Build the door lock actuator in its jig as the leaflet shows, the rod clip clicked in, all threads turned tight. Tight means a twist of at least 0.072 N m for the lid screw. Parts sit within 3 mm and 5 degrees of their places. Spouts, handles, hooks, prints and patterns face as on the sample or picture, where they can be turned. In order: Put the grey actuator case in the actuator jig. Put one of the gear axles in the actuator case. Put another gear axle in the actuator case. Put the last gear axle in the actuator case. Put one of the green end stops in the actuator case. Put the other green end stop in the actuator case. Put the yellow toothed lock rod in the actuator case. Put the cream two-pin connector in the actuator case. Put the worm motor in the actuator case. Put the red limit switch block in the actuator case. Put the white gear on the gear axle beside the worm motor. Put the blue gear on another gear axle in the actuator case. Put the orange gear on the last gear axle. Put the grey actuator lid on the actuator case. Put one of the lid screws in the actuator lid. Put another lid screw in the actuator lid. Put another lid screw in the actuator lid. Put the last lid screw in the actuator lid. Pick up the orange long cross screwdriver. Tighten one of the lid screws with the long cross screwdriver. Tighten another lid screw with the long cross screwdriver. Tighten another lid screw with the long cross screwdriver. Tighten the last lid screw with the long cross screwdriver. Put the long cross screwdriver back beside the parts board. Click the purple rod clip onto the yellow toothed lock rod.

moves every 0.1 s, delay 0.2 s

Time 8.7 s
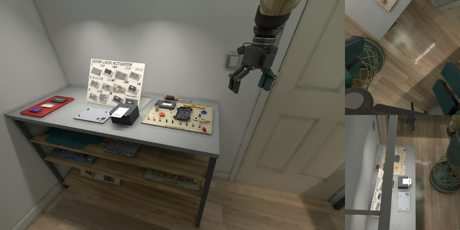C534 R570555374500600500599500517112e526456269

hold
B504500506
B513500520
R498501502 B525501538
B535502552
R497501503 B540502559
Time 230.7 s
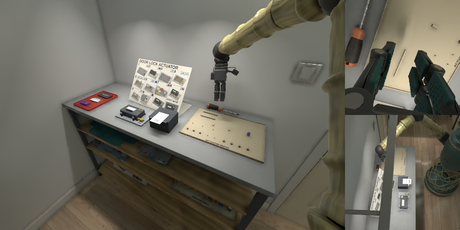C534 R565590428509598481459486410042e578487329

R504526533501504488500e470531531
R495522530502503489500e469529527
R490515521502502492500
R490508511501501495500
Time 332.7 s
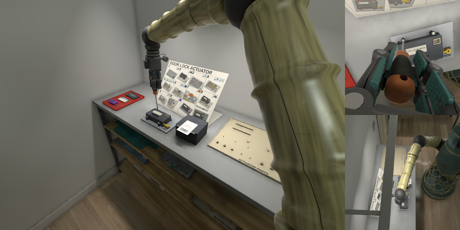C534 R477574435500600500540500409030e539491335

R499500500499443500500
R499500498499443500500e521515513
R499499498500443500500
R500500499500444500500
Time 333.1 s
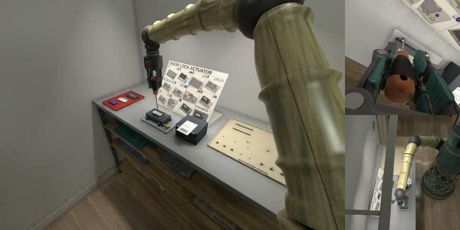C534 R476574435500600500595500470030e548495340

R500500498499442500500e518516512
R499500497499444500500
R501501499499445500500e516516511
R501500498499445500500
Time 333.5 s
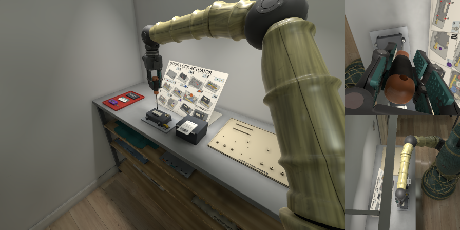C534 R476574434500600500586500552030e557501345

R501500498500445500500e513515510
R500500499500446500500
R501500500500446500500e511516509
R501500500500445500500
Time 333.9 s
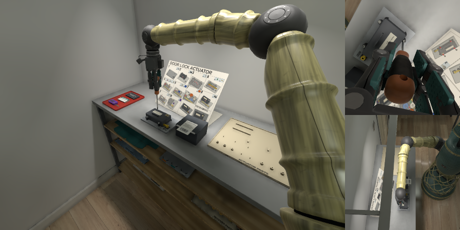C534 R477574433500600500521500598030e563508349

R501501500499445500500e509516509
R501499500499446499500
R501500500500446499500e507514508
R501500500500448500500
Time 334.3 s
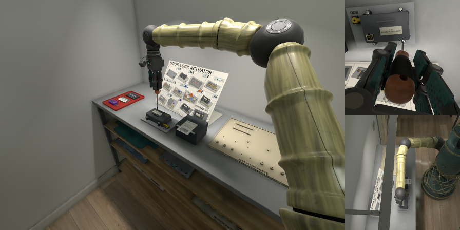C534 R477574434500600499443500582030e567514353

R501500501499448500500
R501499502499448500500e504514506
R499501501500454500500
R500505500500470500500
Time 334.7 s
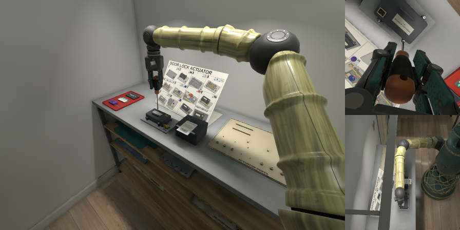C534 R478574434500600500401500516030e569520356

R500507499500491500500
R499506498500517500500e501500500
R499503497500538500500e499494497
R498503497500548500500
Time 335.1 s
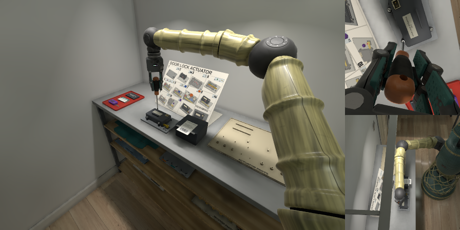C534 R478576434500600500401500485030e571524357

R497503497500552500500e494489495
R496503497499553500500
R495503498499555501500
R496503500499554501500e491489495
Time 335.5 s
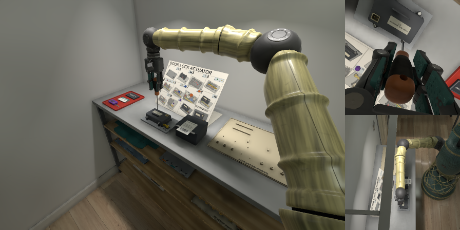C534 R477576433500600501415500553030e570519356

R496503501499554501500e490490496
R497503501499555501500e490489494
R497503501500555501500
R498503502500555501500e488488493
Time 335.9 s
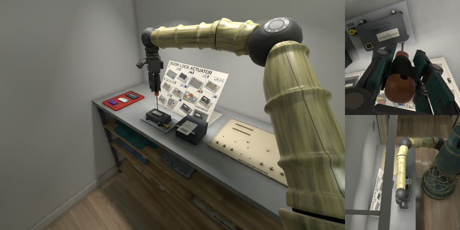C534 R476576433500600500480500598030e565513353

R499503503499557501500
R500503503499557501500e487488493
R500503502500557500500
R500503502500558500500e485488492
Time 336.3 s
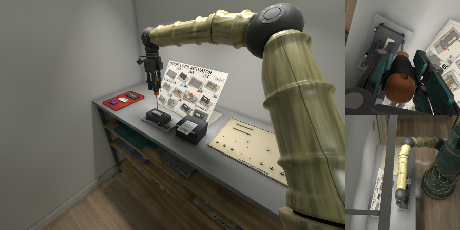C534 R476576435499600500559500581030e560507349

R501503502500558500500
R501503502500558500500
R502503501500557500500e484487490
R501503500500557500500
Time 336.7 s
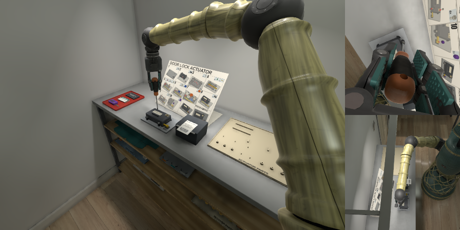C534 R476576436500600500600500509030e554501345

R502503499500558501500
R501503498500558500500e480487487
R499503498500559500500
R499503499500557500500
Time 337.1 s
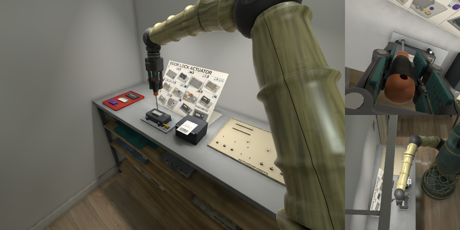C534 R477576436499600500573501432030e547495340

R499503499500538500500e484494492
R499503500500516500500
R500503500
hold
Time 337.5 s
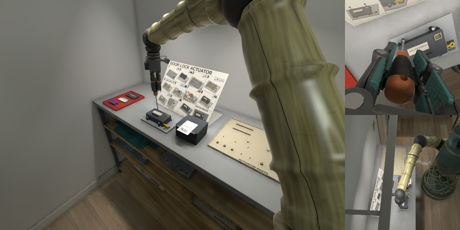C534 R477576435501600500516500401030e538491335

hold
R499501500500498500500
R500499500500495500500
R500496500500489500500
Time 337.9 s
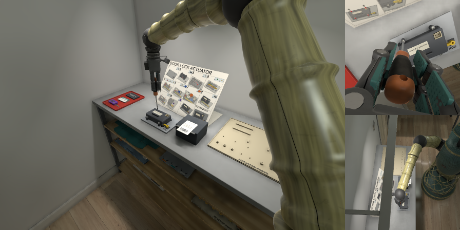C534 R477576435500600500515500401030e538491335

R499493500500480500500
R499494499499464500500e517506508
R499497499499449500500e523510513
R499499500499443500500
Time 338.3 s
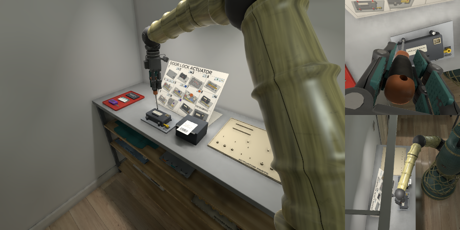C534 R477575435501600500539500408030e540491335

R499499499500443500500e522513512
R498500498500443500500
R499500498499443500500
R499500498499443500500e519515513
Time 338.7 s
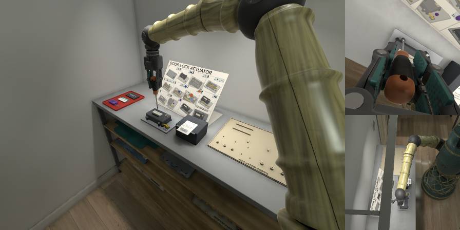C534 R476574435500600501595500468030e549496341

R499500498499443500500
R501500498499444500500
R501500498499445500500e515516510
R500500499500446500500
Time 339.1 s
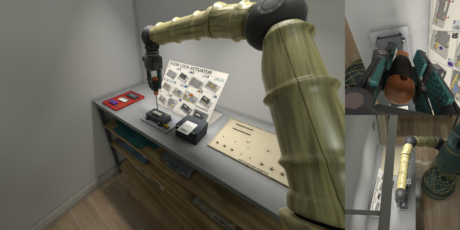C534 R476574434500600500586500550030e557502345

R501500500500446500500e513516510
R501500499499445500500
R502500499499446500500
R501500499500446500500e510515509
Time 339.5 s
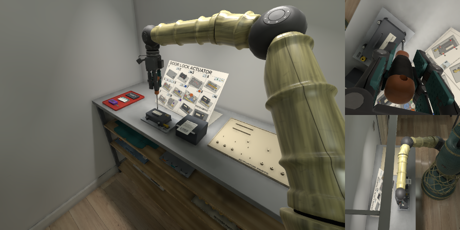C534 R477574434500600500522500597030e563508350

R501500500500445500500
R502500501500446500500e508515508
R500500501500447500500
R500500500500448499500e505514507
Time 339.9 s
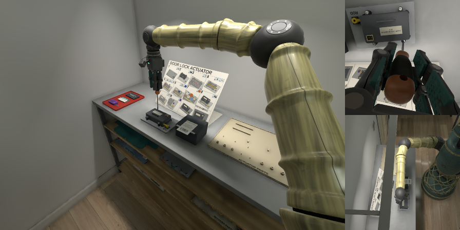C534 R477574434500600500444500583030e567515353

R501500501500448499500
R501500501499448500500e504513507
R500501501499453500500
R499504501500468500500
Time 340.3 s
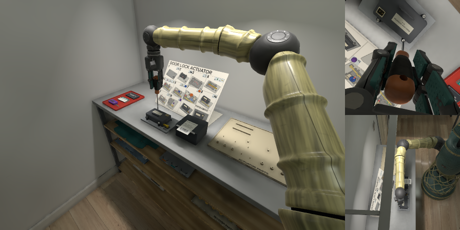C534 R478574434500600500402500519030e570520356

R499507499
R500505498500512500500e502501500
R500503497500533500500e501496498
R499503496500545500500
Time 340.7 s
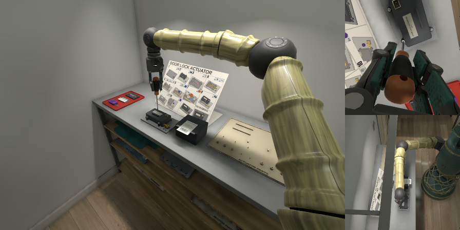C534 R478576434500600500401500483030e571524358

R497503496499550500500e495489495
R496504497499553500500e492490495
R496504499499554500500e490489495
R496504500499554500500e489489495
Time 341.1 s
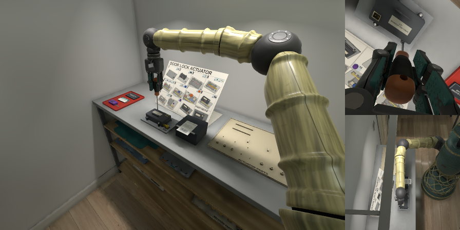C534 R477576433500600501412499548030e571520356

R496504500499555501500e490488494
R497504501499554501500e490488494
R497504501499555501500e489488494
R498504502499555501500e488489494
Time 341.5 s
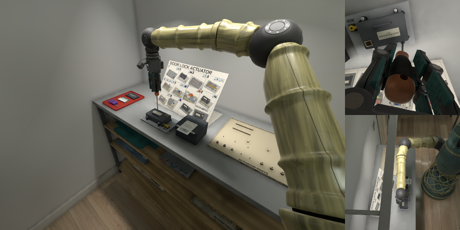C534 R476576433500600501473499596030e566514353

R498504502500554500500e488489494
R499504503500555500500
R500504503499555501500
R501505502500555501500e488488492
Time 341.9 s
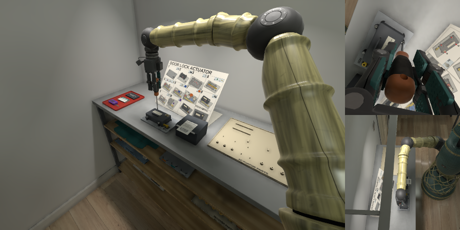C534 R475576434500600501550499587030e562509350

R501505500500554500500e488488491
R501505499500555500500e486486490
R500505499499552500500e485487490
R500505499499543500500e487490492
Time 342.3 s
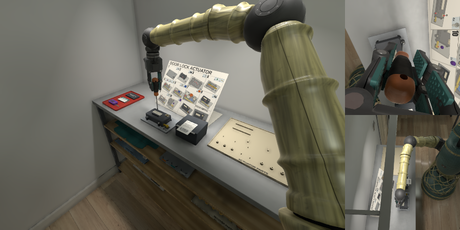C534 R476576435499600501597500524030e556503346

R499505499499530500500e490494495
R499505499499516500500
hold
hold
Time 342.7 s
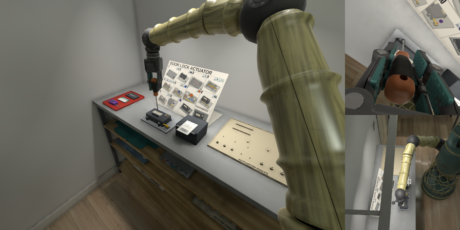C534 R476577435500600501595500470030e551498342

R502504502499515501500
R503504504499529501500
R501504503500531500500
R499505499501525499500e490495495
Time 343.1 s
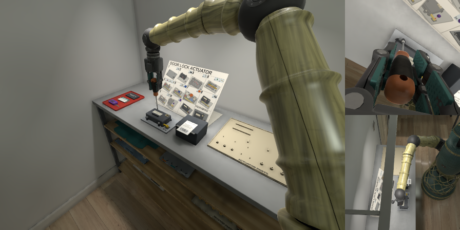C534 R477577436499600500589501455030e550497342

R498505498501515499500
hold
hold
R499503500500497500500
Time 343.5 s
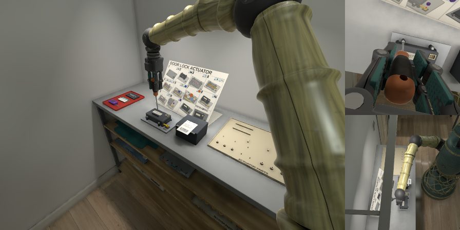C534 R477576436500600501573500431030e546495340

R499500500500495500500
R500496500
R500493500500497501500
R499493499500486500500
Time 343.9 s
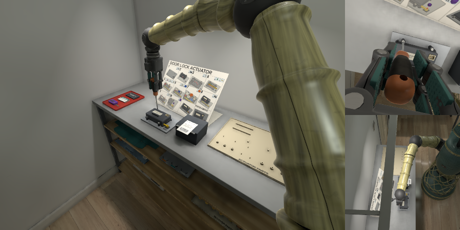C534 R477576435500600500575500434030e546495340

R499496499500472500500
R499500499500462500500e515509509
R499500499499456500500
R499499499499453500500
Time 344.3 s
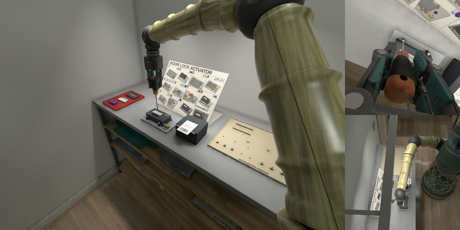C534 R476574435500600500591500458030e549496340

R498499498500453500500e515512510
R499499498500453500500
R501500498500454500500
R501500499500458500500e512511508
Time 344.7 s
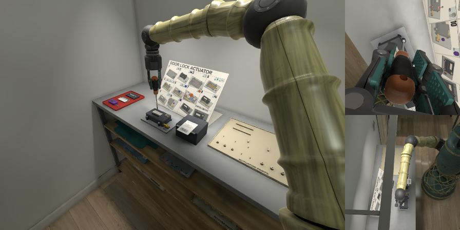C534 R476574434500600500596500526030e555501344

R499500498499465499500
R500500499499481500500
R499499499500494500500
R500499499
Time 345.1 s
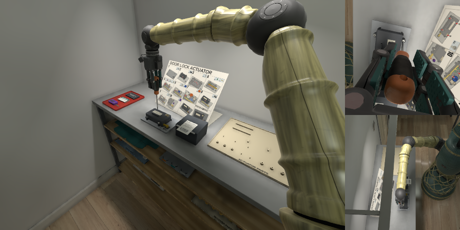C534 R476574434500600500567500574030e559505348

hold
R500501500500499500500
R500502500500497500500
R500503500500495500500
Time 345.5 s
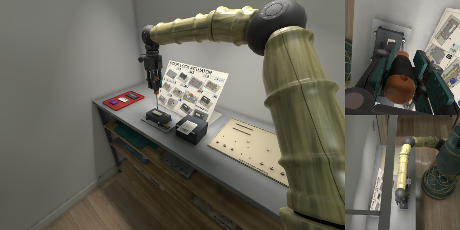C534 R476574434500600500566500575030e560505348

R499506500500496500500
R499508500500501500500
R499506501500518500500e497500500
R498503502500535500500e492496498
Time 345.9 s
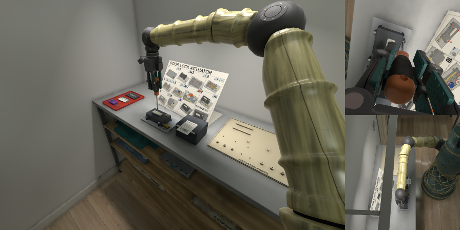C534 R476576434500600500562500579030e560506348

R499504503500547500500
R500504503501555500500
R500504502501557500500e485486489
R501504502501556500500e486488490
